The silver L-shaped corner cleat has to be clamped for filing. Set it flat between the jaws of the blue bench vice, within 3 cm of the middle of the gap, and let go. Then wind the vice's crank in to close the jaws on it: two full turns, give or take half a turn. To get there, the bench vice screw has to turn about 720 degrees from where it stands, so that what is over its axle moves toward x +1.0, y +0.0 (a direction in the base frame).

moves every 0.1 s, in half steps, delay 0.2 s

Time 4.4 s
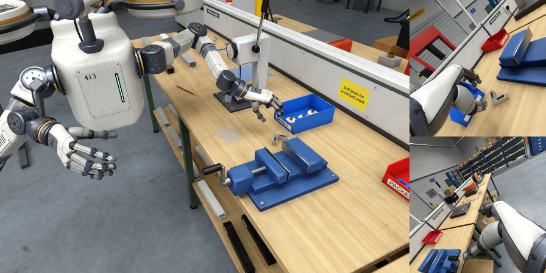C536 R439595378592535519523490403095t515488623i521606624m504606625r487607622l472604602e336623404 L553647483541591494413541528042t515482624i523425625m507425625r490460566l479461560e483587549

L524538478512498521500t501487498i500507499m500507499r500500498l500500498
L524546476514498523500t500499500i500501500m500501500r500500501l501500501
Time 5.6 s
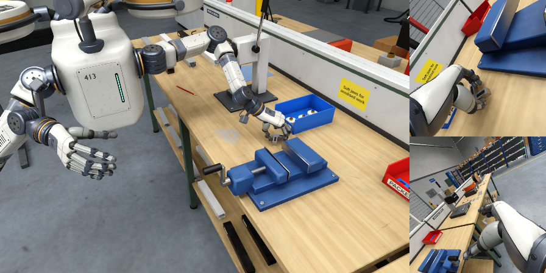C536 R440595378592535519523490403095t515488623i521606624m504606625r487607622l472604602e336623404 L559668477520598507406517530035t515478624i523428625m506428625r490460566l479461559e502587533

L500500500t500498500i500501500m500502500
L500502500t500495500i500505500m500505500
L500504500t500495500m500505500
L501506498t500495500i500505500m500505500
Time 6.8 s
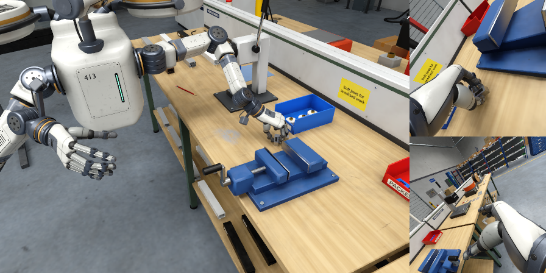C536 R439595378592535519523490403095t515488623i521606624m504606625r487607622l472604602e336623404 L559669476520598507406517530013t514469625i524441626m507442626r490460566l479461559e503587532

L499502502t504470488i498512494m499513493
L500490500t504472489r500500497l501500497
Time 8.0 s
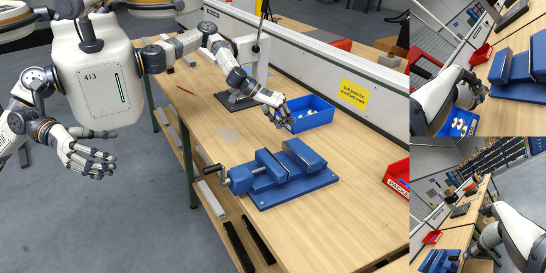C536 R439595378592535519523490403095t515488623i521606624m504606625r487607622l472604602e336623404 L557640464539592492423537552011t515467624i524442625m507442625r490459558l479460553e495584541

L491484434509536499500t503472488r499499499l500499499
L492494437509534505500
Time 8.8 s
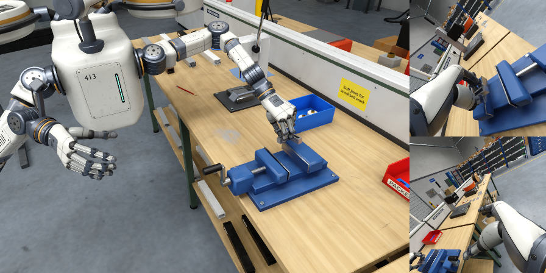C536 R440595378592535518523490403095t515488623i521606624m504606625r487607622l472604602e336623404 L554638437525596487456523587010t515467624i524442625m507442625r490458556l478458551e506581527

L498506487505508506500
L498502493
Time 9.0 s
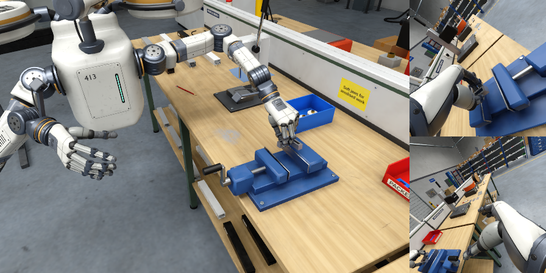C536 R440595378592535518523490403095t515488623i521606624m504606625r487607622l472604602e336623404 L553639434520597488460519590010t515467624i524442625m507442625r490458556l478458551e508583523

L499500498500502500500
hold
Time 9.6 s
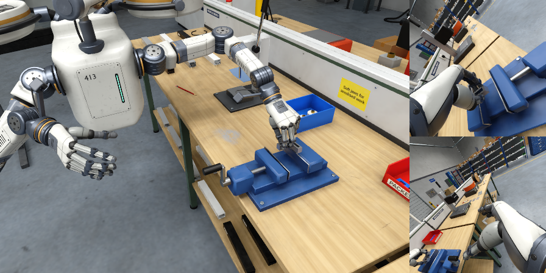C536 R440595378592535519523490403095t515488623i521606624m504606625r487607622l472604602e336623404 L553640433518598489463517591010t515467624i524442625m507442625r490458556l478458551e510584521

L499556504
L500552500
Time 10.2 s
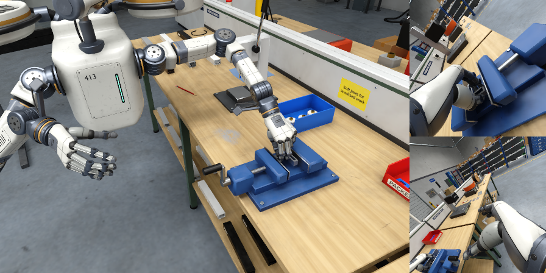C536 R440595378592535519523490403095t515488623i521606624m504606625r487607622l472604602e336623404 L552654434517598490466516593010t515467624i524442625m507442625r490458556l478458551e511586519

L500508500
L500504500
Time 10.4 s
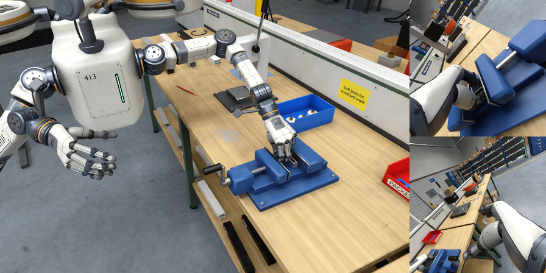C536 R439595378592535519523490403095t515488623i521606624m504606625r487607622l472604602e336623404 L552656434517598490466516593010t515467624i524442625m507442625r490458556l478458551e511586518

hold
hold
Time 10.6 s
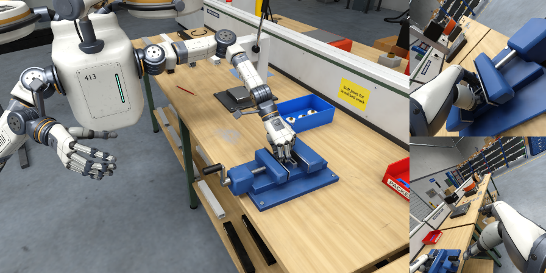C536 R439595378592535519523490403095t515488623i521606624m504606625r487607622l472604602e336623404 L552657434517598490466516593010t515467624i524442625m507442625r490458556l478458551e511587518

R514494509496500507500 Lt502486495i499506498m499507497
R532488518491498514500 Lt501500500i500501500m500501500
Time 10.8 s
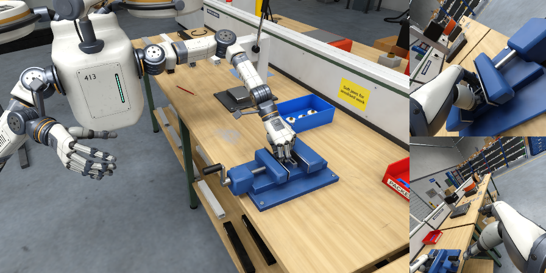C536 R439595378592535519523490403095t515488623i521606624m504606625r487607622l472604602e336623404 L552657434517598490466516593010t515467624i524442625m507442625r490458556l478458551e511587518

R550480528485498521500 Lt500502500i500498500m500498500
R560480531482498526500 Lt500504500i500496500m500496500
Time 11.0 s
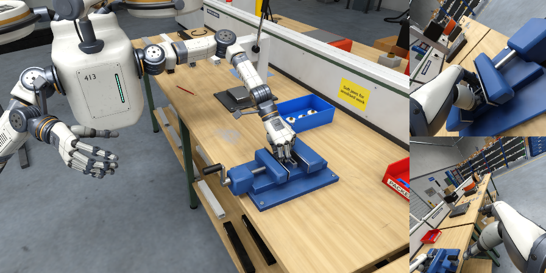C536 R441594379590539518524488404095t515488623i521606624m504606625r487607622l472604602e338622403 L552657434517598490466516593011t514468624i524441625m507442625r490458556l478458551e511587518

R563480534481498528500 Lt500509500i500489500m500488500r500501502l500501501
R563482534480496530500 L500500500t500512500i500488500m500487500r501503503l500500503
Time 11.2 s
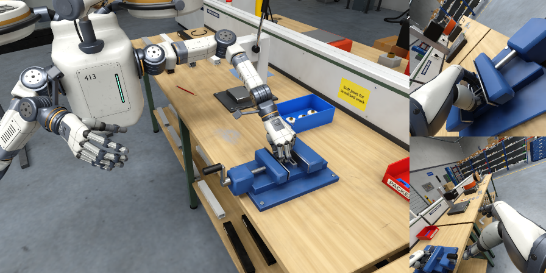C536 R447592382587547516526485405095t515488623i521606624m504606625r487607622l472604602e344620399 L552657433517598490466516593014t515469624i524440625m507440626r490458556l478458551e511587518

R561488533480496530500 L500486500t501512500i500492500m500492500r500501506l500501504
R560492531481498528500 L500468500t501510500r500501504l501503504
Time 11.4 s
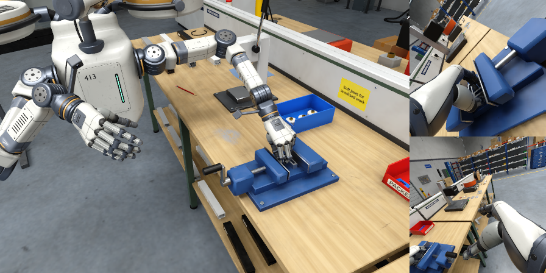C536 R454591386581557513529481406095t515488623i521606624m504606625r487607622l472604602e354615394 L552657433517598490466516593024t514472624i524434625m507433626r490458557l478459552e511587518

R559494533481498528500 L502434501t500501500r500500503l501502505
R558498530481498528500 L501410502t500497501r500500502
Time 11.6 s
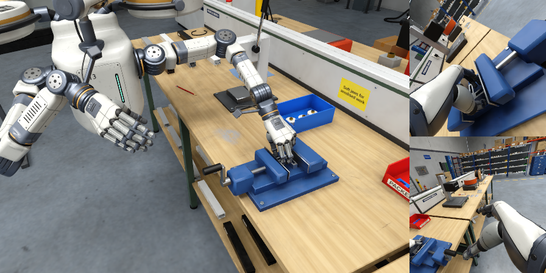C536 R460590390574567510533478408095t515488623i521606624m504606625r487607622l472604602e363608391 L552655434517598490466516593038t515481624i524428625m507428625r490460560l478459554e511586518

R558502530481496528500e568434502 L504396507t500495501r500500502
R558506530481496528500e559418506 L504396514r500500502l500500502
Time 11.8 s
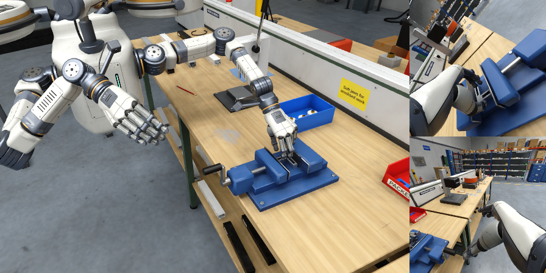C536 R465590392569572507535475409095t515488623i521606624m504606625r487607622l472604602e372602390 L552649434517598490466516593040t515483624i524428625m507428625r490460562l478461556e510585520

R556510530483498528500e558412516 L507400523499496498500r500500502
R556512528483498528500e561418525 L509404532495488494500r500500502
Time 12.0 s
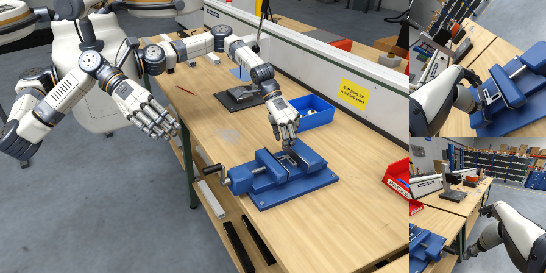C536 R471590395561580502539473412095t515488623i521606624m504606625r487607622l472604602e380595390 L552638434518598490466516593036t515479625i524428625m507428625r490460563l478461558e509583522

R556518528481498528500e563434532 L512408543492482491500
R556524528481496528500e563440540 L514412550491476487500r500500501e469482545
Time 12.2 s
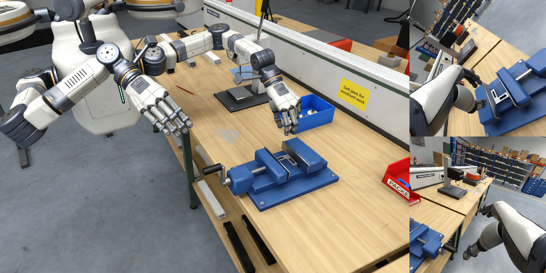C536 R478592399549587496543471415095t515488623i521606624m504606625r487607622l472604602e386586392 L553625438519598489464517592035t515478625i524428625m507428625r490460565l478461560e507582525

R549524525485498522500e553448539 L516414555490472484500e466490544
R536518517489498515500e539462535 L516420555488472484500e467490540
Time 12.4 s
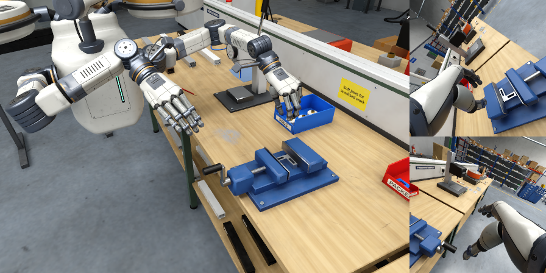C536 R484594402540591490547470417095t515488623i521606624m504606625r487607622l472604602e393578395 L555615443524596488458522588035t515478625i524428625m507428625r490460566l478461560e504579529

R526512512493498510500e526476525 L513434546491476487500
R515508507496500507500e517482518 L508450534493482489500
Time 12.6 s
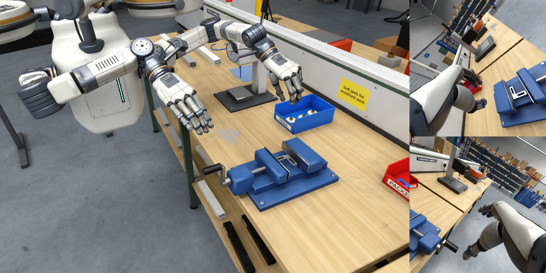C536 R488596404534593486550470419095t515488623i521606624m504606625r487607622l472604602e399572400 L556608447529595487452526584035t515478625i524428625m507428625r490460566l478461560e501578534

R508506502 L507466523496488493500
R504502501 L504478516497492495500
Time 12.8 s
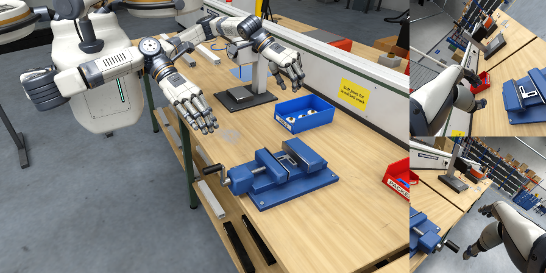C536 R491598406529594483552469420095t515488623i521606624m504606625r487607622l472604602e402569403 L558599454537592487445533577035t515478625i524428625m507428625r490460566l478461560e497576537

L501488509
hold
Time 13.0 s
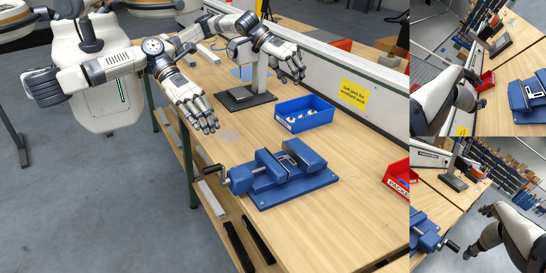C536 R491598406528594482552470420095t515488623i521606624m504606625r487607622l472604602e403568404 L559595456540591487443535574035t515478625i524428625m507428625r490460566l478461560e496576539

hold
hold
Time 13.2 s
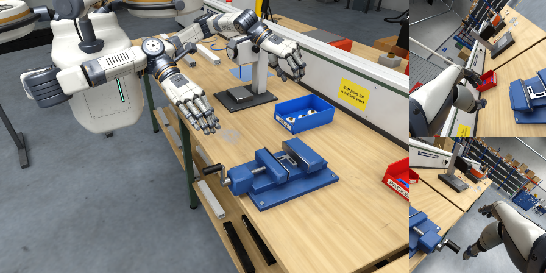C536 R491599406528594483552469420095t515488623i521606624m504606625r487607622l472604602e403568404 L559594457540591487442536573035t515478625i524428625m507428625r490460566l478461560e495575539

L501502498
R500508500e498506499 L500508500e500510500
R500520500e498520499 L500522500e500524500
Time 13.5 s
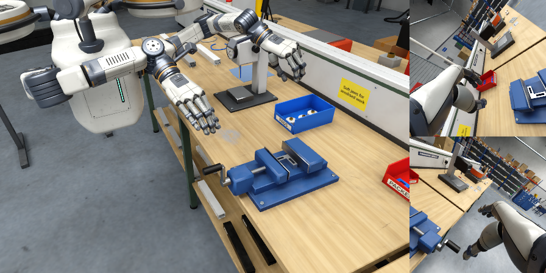C536 R492599406529594483552469420095t515488623i521606624m504606625r487607622l472604602e403568404 L559594457540591487442536573035t515478625i524428625m507428625r490460566l478461560e495575539

R500534500e500534500 L500536500e500536500
R500546500e500542500 L500544500e499540502
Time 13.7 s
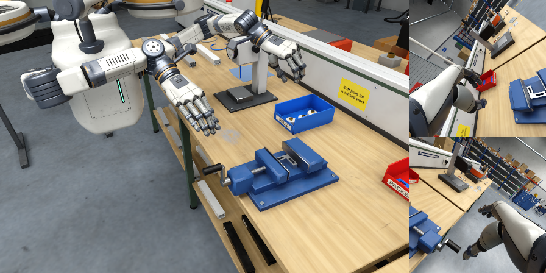C536 R492600406529594483552469420095t515488623i521606624m504606625r487607622l472604602e403569404 L559596457540591487442536573035t515478625i524428625m507428625r490460566l478461560e495576539

R500552500e499546498 L500550500e498540501
R500548500e499544498 L500548500e499542502
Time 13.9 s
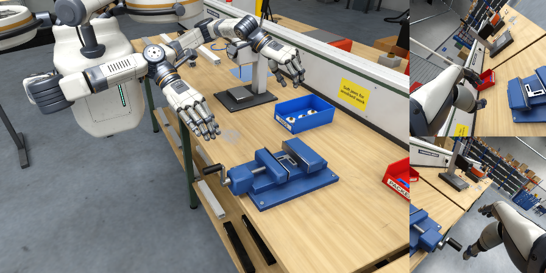C536 R491604406529594483552469420095t515488623i521606624m504606625r487607622l472604602e403572404 L559600457540591487442536573035t515478625i524428625m507428625r490460566l478461560e495580539

R500538500e500538500 L500540500e500538500
R500536500e500538500 L500536500e500538500
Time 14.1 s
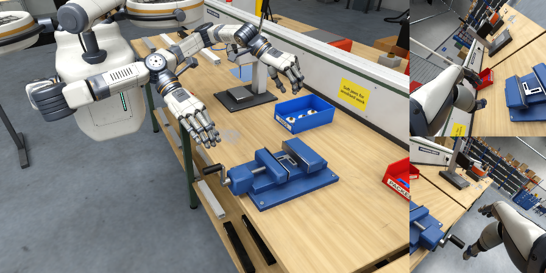C536 R491610406529594483552470420095t515488623i521606624m504606625r487607622l472604602e403577404 L559606457540591487442536573035t515478625i524428625m507428625r490460566l478461560e495584539

R500538500e500538500 L500538500e500538500
R500534500e500536500 L500536500e500536500
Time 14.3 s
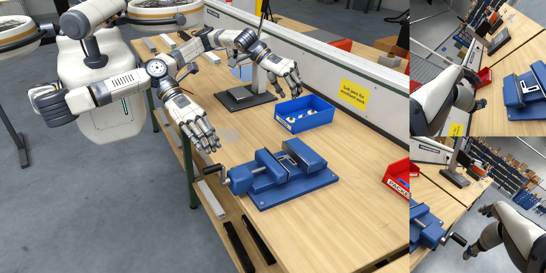C536 R491614406529594483552469420095t515488623i521606624m504606625r487607622l472604602e403582404 L559610457540591487442536573035t515478625i524428625m507428625r490460566l478461560e495588539

R500536500e500536500 L500536500e500538500
R500536500e500536500 L500536500e500536500
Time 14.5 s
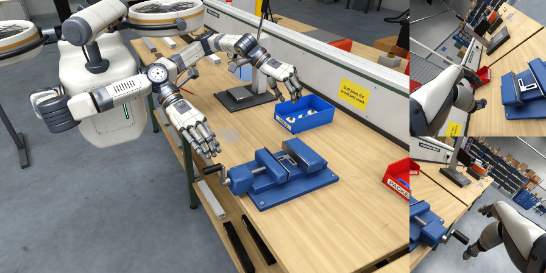C536 R491618406529594483552469420095t515488623i521606624m504606625r487607622l472604602e403586404 L559614457540591487442536573035t515478625i524428625m507428625r490460566l478461560e495593539

R500536500e500536500 L500536500e500536500
R500536500e500536500 L500536500e500536500
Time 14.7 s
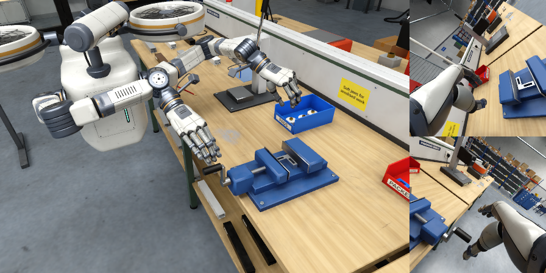C536 R491622406529594483552469420095t515488623i521606624m504606625r487607622l472604602e403590404 L559618457540591487442536573035t515478625i524428625m507428625r490460566l478461560e495597540

R500532500e500534500 L500532500e501536498
R500522500e499530502 L500522500e503536497
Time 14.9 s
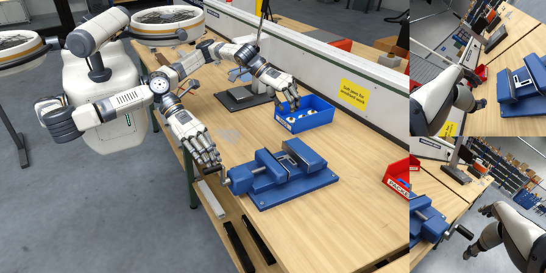C536 R491626406529594483552469420095t515488623i521606624m504606625r487607622l472604602e403594404 L559622457540591487442536573035t515478625i524428625m507428625r490460566l478461560e495600539

hold
hold
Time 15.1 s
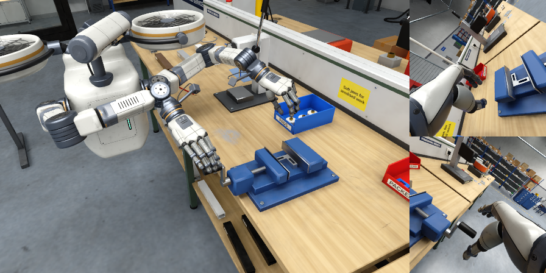C536 R491629406529594483552470420095t515488623i521606624m504606625r487607622l472604602e403598404 L559625457540591487442536573035t515478625i524428625m507428625r490460566l478461560e495604539

hold
R500504500
